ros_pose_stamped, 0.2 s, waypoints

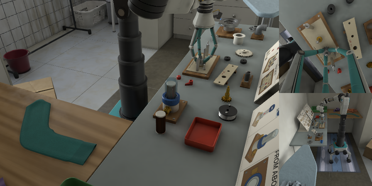R 382 -119 865, 0 0 -100, 42 -91 0, 16, tips 0 -11 199, 14 9 199, -13 8 199. Base. Camera 543 -1124 1377, -34 76 -56, 92 38 -5
pose: {position: {x: 0.3821, y: -0.1186, z: 0.8652}, orientation: {x: -0.976, y: -0.217, z: -0.001, w: 0.000}}
gripper: {position: 0.0159}
thumb: {thumb_x: 0.0000, thumb_y: -0.0111, thumb_z: 0.1986}
index: {index_x: 0.0145, index_y: 0.0088, index_z: 0.1992}
middle: {middle_x: -0.0125, middle_y: 0.0081, middle_z: 0.1987}
base: {forward: 0.0000, left: 0.0000, turn_left: 0.000}

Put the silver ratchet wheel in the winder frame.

pose: {position: {x: 0.3823, y: -0.1190, z: 0.8656}, orientation: {x: -0.976, y: -0.216, z: -0.001, w: 0.000}}
gripper: {position: 0.0024}
thumb: {thumb_x: 0.0000, thumb_y: -0.0106, thumb_z: 0.1981}
index: {index_x: 0.0125, index_y: 0.0078, index_z: 0.1982}
middle: {middle_x: -0.0106, middle_y: 0.0071, middle_z: 0.1977}
